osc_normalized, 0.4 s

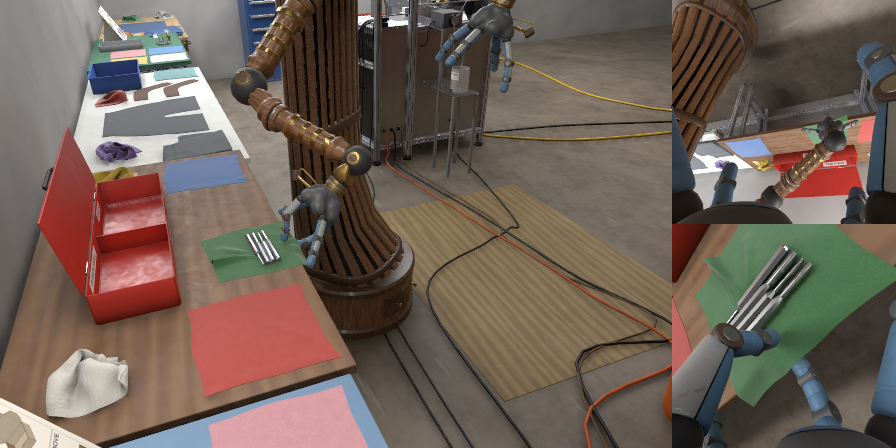R 255 -767 865, -45 -55 -71, 45 55 -71, 21, tips 0 -20 179, 146 0 158, 0 20 179, -146 0 158. L 561 -263 1240, -29 -18 -94, 94 -22 -25, 195, tips 0 110 179, 146 0 157, 0 -110 179, -146 0 157. Base. Camera 984 -1693 1599, -46 73 -51, 86 51 -3

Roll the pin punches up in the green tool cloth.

[0.009, 0.013, 0.026, 0.000, 0.000, 0.000, 0.91, 0.000, 0.022, -0.001, 0.004, 0.000, -0.008, 0.000, -0.022, 0.000, -0.007, -0.003, 0.000, 0.000, 0.000, 0.000, 0.000, 0.000, 0.000, -1.00, 0.000, 0.000, 0.000, 0.000, 0.000, 0.000, 0.000, 0.000, 0.000, 0.000, 0.000, 0.000, 0.000, 0.000, 0.000]
